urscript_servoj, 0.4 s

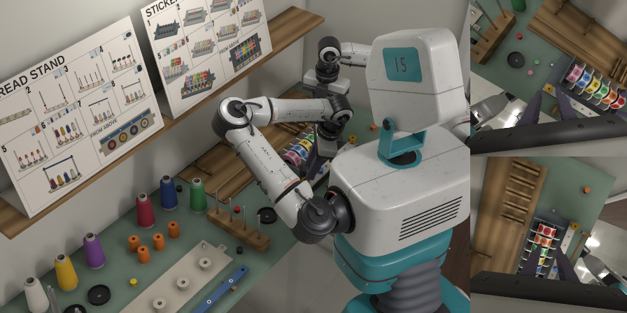R joints 102 20 -88 79 -80 98 115, 506 -79 130, 0 0 -100, -81 -58 0, 36. L joints 116 17 -99 119 -81 87 -15, 363 50 104, 25 13 -96, 88 -44 17, 36. Torso joints 277. Base. Camera -810 832 1382, 68 -32 -66, -44 -90 -2
servoj([1.7792, 0.3459, -1.5351, 1.3838, -1.3964, 1.7100, 2.0036]) # right
rq_move(183) # right
servoj([2.0274, 0.2905, -1.7290, 2.0817, -1.4203, 1.5159, -0.2689]) # left
rq_move(184) # left
set_torso([0.277])
set_base([0.000, 0.000, 0.0000])

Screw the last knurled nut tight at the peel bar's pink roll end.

servoj([1.7798, 0.3450, -1.5350, 1.3821, -1.3959, 1.7110, 2.0029]) # right
servoj([2.0207, 0.3300, -1.7351, 2.0223, -1.3494, 1.4913, -0.0869]) # left
set_base([0.000, 0.000, -0.0001])
